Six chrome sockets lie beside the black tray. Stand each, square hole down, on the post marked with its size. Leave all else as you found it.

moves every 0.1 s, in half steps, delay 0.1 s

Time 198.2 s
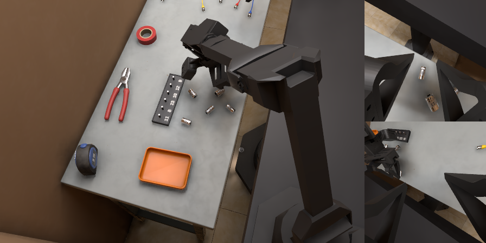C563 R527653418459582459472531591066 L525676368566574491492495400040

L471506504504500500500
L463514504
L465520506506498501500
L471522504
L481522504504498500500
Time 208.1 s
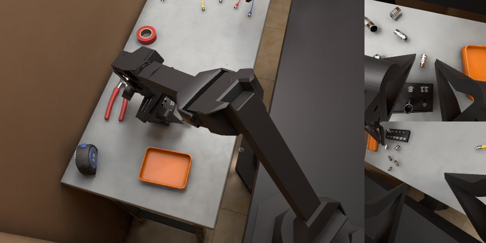C563 R527653418459582459472531591066 L484676340561572468455499411034

L497520510
L497528512
L499528508502500500500
L503524504502502500496
L503514504502502500500
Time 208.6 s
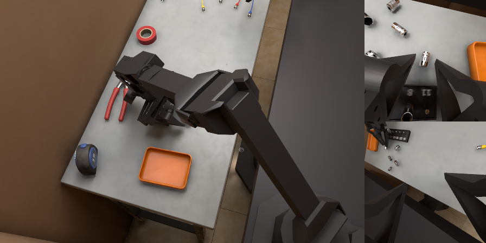C563 R527653418459582459472531591066 L484681340562572468455498410034

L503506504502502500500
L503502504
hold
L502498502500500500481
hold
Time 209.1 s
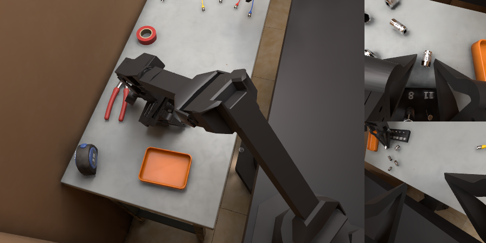C563 R527653418459582459472531591066 L484682340562572468455499411017

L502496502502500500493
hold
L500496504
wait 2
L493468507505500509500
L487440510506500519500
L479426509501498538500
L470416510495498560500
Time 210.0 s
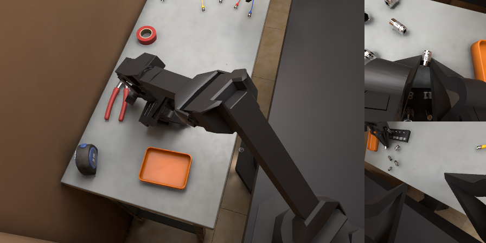C563 R527653418459582459472531591066 L484682340560573467455497411015

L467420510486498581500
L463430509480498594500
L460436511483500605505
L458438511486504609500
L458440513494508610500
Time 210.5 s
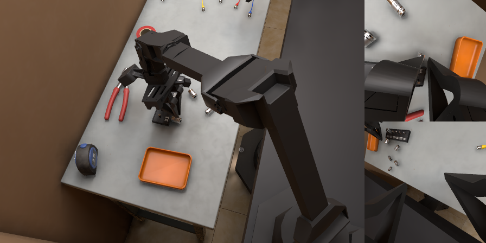C563 R527653418459582459472531591066 L478675340518588456468463413011

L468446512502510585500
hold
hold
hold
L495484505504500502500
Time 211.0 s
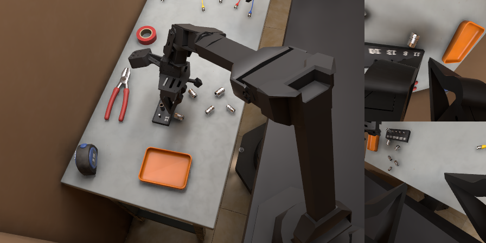C563 R527653418459582459472531591066 L474672340480586453482449416011

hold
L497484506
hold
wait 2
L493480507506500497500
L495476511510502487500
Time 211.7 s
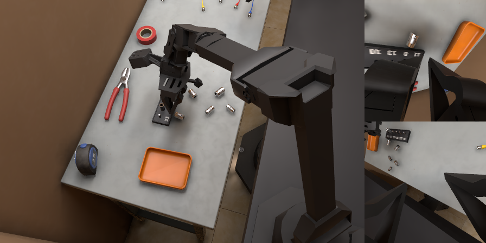C563 R527653418459582459472531591066 L474672341480586453482450416011

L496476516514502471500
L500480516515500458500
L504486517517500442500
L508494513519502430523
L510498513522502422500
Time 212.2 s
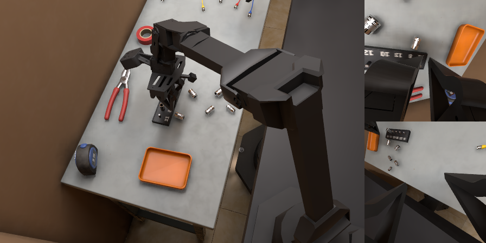C563 R527653418459582459472531591066 L476670343502591459468462413012

L510498513522502422500
L510500513521502428500
L507500511518502436500
L505502509514500451500
L501504506510500465500
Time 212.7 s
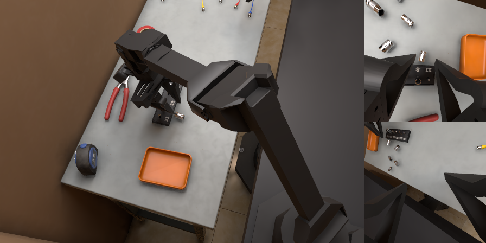C563 R527653418459582459472531591066 L478672345546583468454491411034

hold
L498496504505500491500
hold
hold
hold
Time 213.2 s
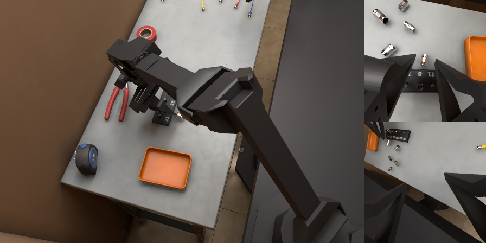C563 R527653418459582459472531591066 L479673345556578470454499411034

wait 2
L496506503502500500500
L500534502500502500500
L502560498498502498500
L502558498
L504540499
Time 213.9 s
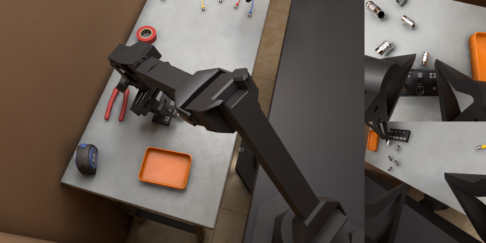C563 R527653418459582459472531591066 L479679345556577470454499411034

L502516500500502500500
hold
L502498502500502500477
hold
hold
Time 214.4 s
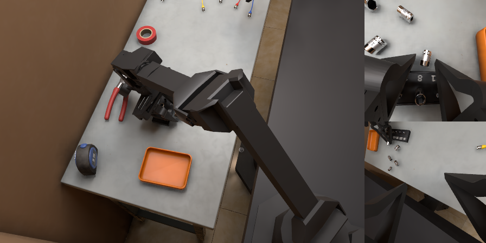C563 R527653418459582459472531591066 L479683344556576469453498412019

L500496502500502500494
hold
L500496502502500500493
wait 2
L491462505505500507500
L485432508508498515500
L481416508515498528500
L477404509521498545500
L470410510528496564500
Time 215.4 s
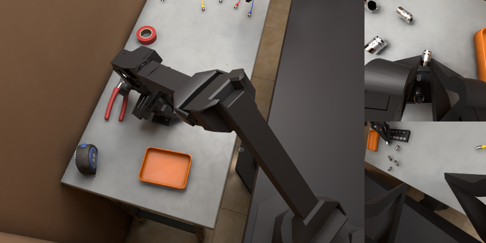C563 R527653418459582459472531591066 L479681344555578469454497411015

L466422512533496579500
L460430513538494587500
L458436513539496590500
L458440513539496590500
L460444511537496589500
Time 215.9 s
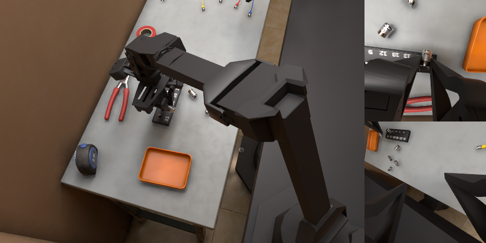C563 R527653418459582459472531591066 L474673344516598485459493409015

L461446509537496589500
L463448509537498589500
L467450510536500583500
L472456513533502577500
L481474510526504564500
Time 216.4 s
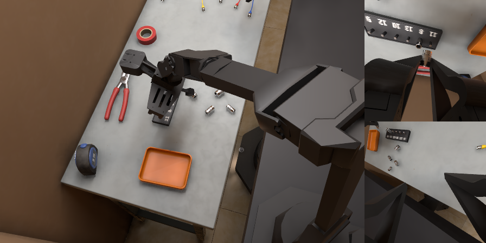C563 R527653418459582459472531591066 L466670344462592504469492405015

L487494508517506555500
L487496506514506550500
L487496504512506548500
L489502505511506544500
L490506503509504539500
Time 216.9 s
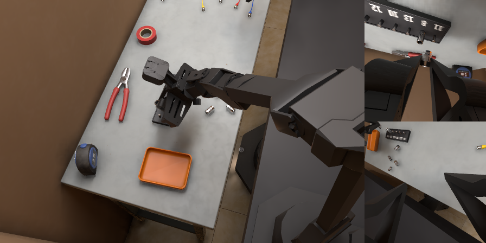C563 R527653418459582459472531591066 L463669345431570515474495404015

L492508503506504531500
L496510503505504525500
L498508502
hold
hold
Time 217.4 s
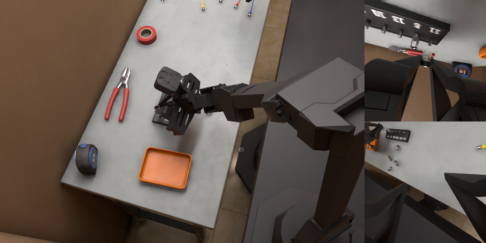C563 R527653418459582459472531591066 L461671345419555520474496404015

hold
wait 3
L502500500
L502504502501502504500
L504510502
L504510502501502504500
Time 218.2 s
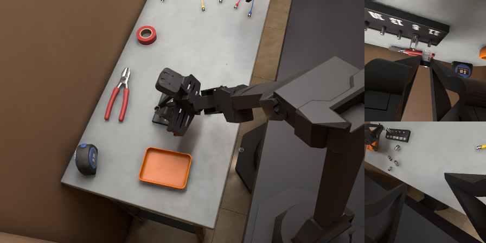C563 R527653418459582459472531591066 L461671345418553521473496404015

hold
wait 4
L500498500
hold
hold
L500502498
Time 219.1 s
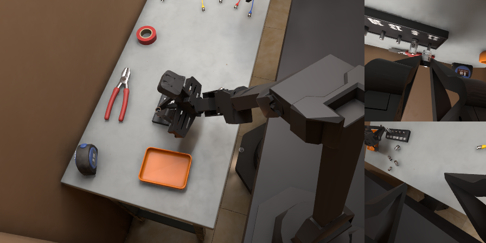C563 R527653418459582459472531591066 L461673346418552522472496404015

L500510500
L500522500502500502500
L500524502
hold
hold
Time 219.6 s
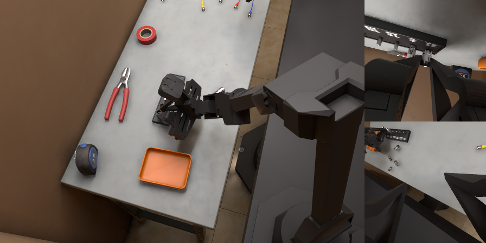C563 R527653418459582459472531591066 L461676346417552522473497404015

hold
L500496502500502502510
L500480504503500504506
L499466506505500505500
L501460506
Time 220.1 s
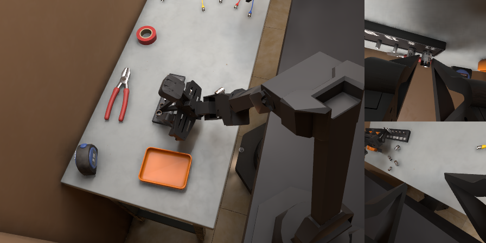C563 R527653418459582459472531591066 L461677346417552522472496404021

L503456508
L511446509506502503500
L517440512502504498500
L524432519497506490500
L527432528493510479500
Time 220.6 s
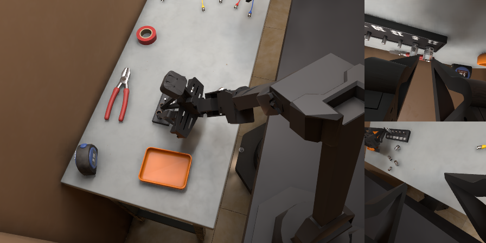C563 R527653418459582459472531591066 L463674346418553521472495404021

L526434533490512470500
L524438535488512466514
L524444533486512464500
L524452531483512460500
L526472531478512451500
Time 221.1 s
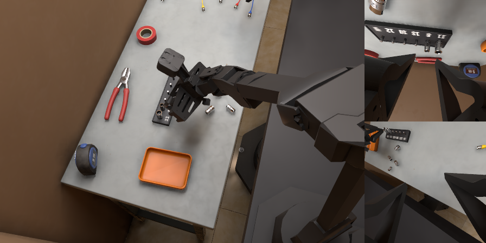C563 R527653418459582459472531591066 L469669348434573516461484409035

L532490532471514444500
L536498533464516435500
L542508535457518426500
L544504536455520422500
L546500536455520422500
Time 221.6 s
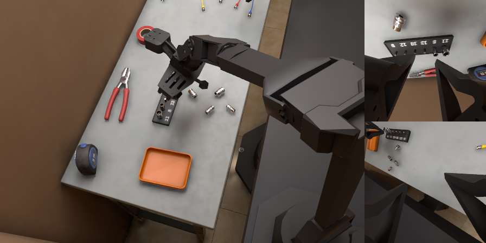C563 R527653418459582459472531591066 L476669353469595498443479421035

L544500534455522426500
L540502533455522428500
L538504531456522432500
L537506529458522434500
L531506524465520443500
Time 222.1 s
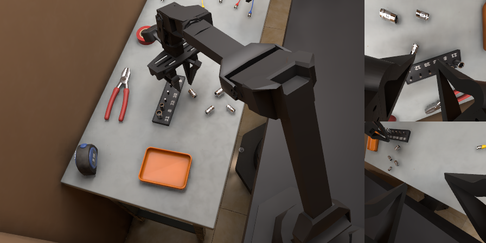C563 R527653418459582459472531591066 L484671359514594467424489437035

L526508521471516454500
L518508516480512467500
L513508512487508478500
L507504509
L503498506
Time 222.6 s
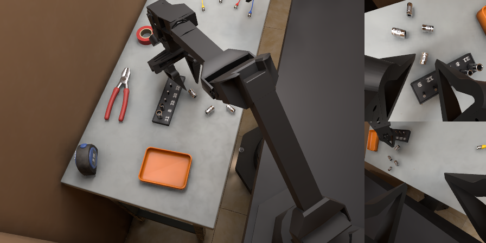C563 R527653418459582459472531591066 L488675361533579449417500445035

hold
hold
L501492504502502500500
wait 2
L500502502
L498514500500502502500
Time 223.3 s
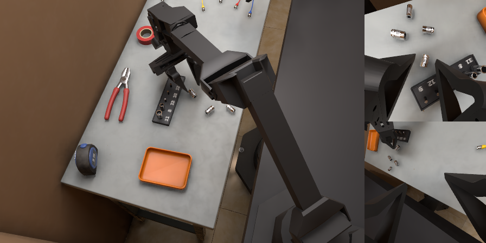C563 R527653418459582459472531591066 L489675362534578448416500445035

L498526500
L498534500
L500532500
L500526500
L500516500
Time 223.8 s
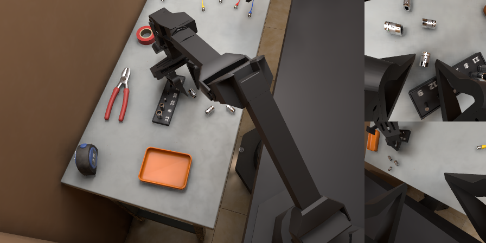C563 R527653418459582459472531591066 L488681361533578447416499446035

L500506502
hold
L500498502500502500496
hold
L500496502502502500481
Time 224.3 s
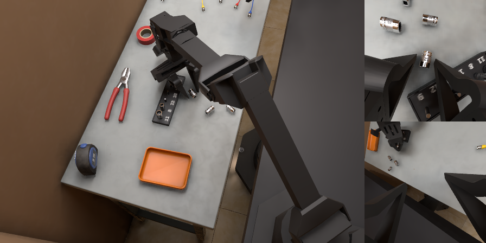C563 R527653418459582459472531591066 L488683361534578447416499446031

hold
L498494504502500500493
hold
L498494504502500500493
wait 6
L491458507505498507500
L483428510513496512500
L476412511521492525500
L468402516532488538500
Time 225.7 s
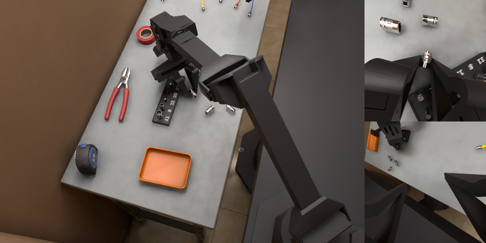C563 R527653418459582459472531591066 L488682361533578447416499445016

L465406520541484556500
L463418524550480567500
L463426524555478573500
L463430526559478578500
L463432526561476580500
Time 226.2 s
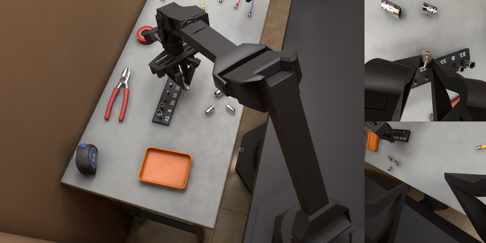C563 R527653418459582459472531591066 L482674363507595471427485434016

L461434525562476582500
L459436525564476583500
L459438525562478582500
L463440526561480578500
L467446524555484573500
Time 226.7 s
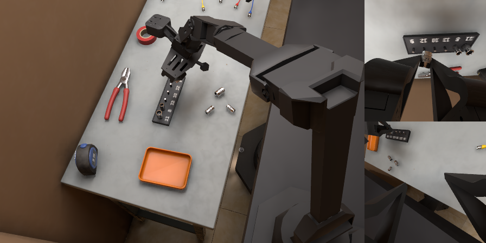C563 R527653418459582459472531591066 L475671366460592502452480415016

L473468519546486566500
L478490513539488561500
L482496512532490554500
L485506510526492548500
L489512507517496538500
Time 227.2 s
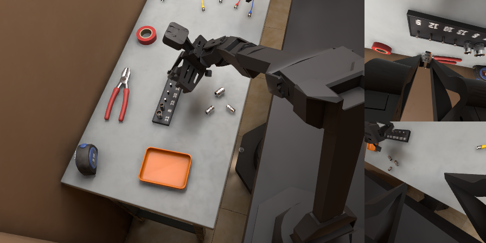C563 R527653418459582459472531591066 L470669368426565517471492405016

L492510503512498530500
L496506503506500519500
L500502502
hold
hold
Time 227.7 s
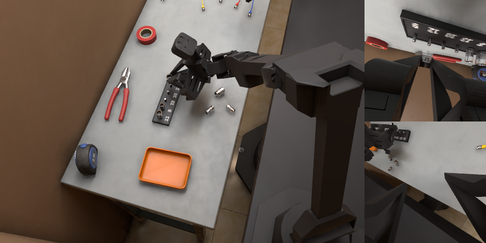C563 R527653418459582459472531591066 L468671368417552519474494404016

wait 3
L500500502502500502500
L500506502
L500512502503500504500
L500510502
hold
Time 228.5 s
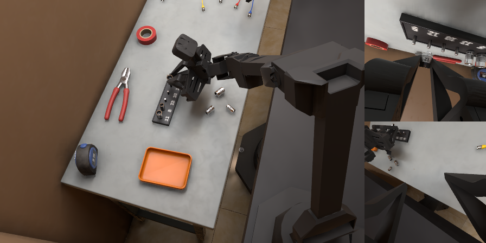C563 R527653418459582459472531591066 L468672369416551520474495403016

hold
hold
hold
L500504504
L499512508503500504500
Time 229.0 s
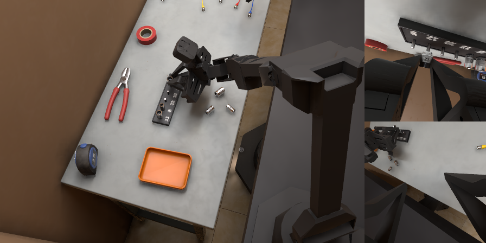C563 R527653418459582459472531591066 L468674369416550520474495403016

L497516510
hold
hold
L497492510
hold
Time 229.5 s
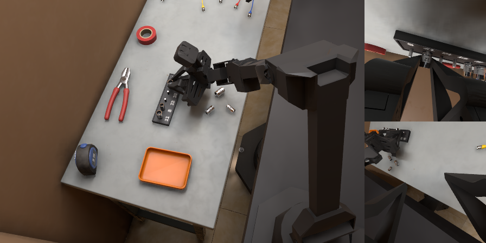C563 R527653418459582459472531591066 L468677369416550520474495403016

L497490510504502502510
L497490508502500502506
L497478512504500502500
L494456515508500503500
L493436525512500503500
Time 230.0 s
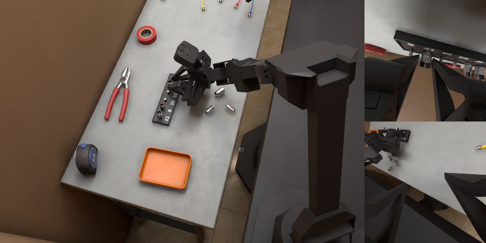C563 R527653418459582459472531591066 L468677369416550520474495403022

L492418533
L497400538514500500500
L509388539516496488500
L526388537520488470500
L539394529524480451500
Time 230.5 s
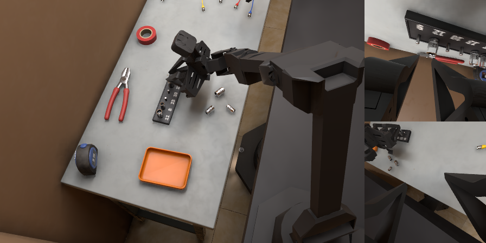C563 R527653418459582459472531591066 L468671371417553518476496403022

L548410518528474433514
L558426507532470423500
L563436500532466417500
L567444496533464413500
L571450493531464409500
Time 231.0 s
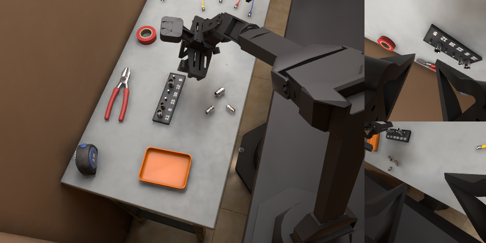C563 R527653418459582459472531591066 L479665371448585511496511401036

L574456491532464407500
L576472487530462405500
L579496484524460402500
L581512482520460402500
L582522476519462400500
